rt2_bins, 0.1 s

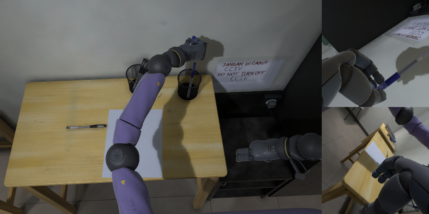R 476 -53 116, 24 13 -96, 7 99 15, 60, tips 17 2 105, 26 78 107, 7 78 107. L 839 101 271, 95 -20 -23, 22 97 5, 5, tips 15 -19 105, 26 -40 101, 7 -40 101. Camera 168 247 1012, 50 -2 -87, -5 -100 -1

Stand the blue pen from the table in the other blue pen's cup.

0 128 128 128 128 128 128 71 128 128 128 128 128 128 128 128 128 129 128 128 128 128 128 255 128 128 128 128 128 128 128 128 128
